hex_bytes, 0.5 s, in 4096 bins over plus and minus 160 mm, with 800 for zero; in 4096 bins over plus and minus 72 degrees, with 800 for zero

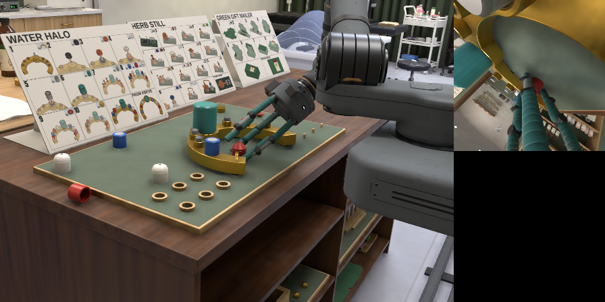R 42 382 1054, -74 58 -35, 52 82 24, 52. Base. Camera 426, 1 35 94, 100 -4 0

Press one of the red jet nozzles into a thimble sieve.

8027F38036767F97F997A800800800
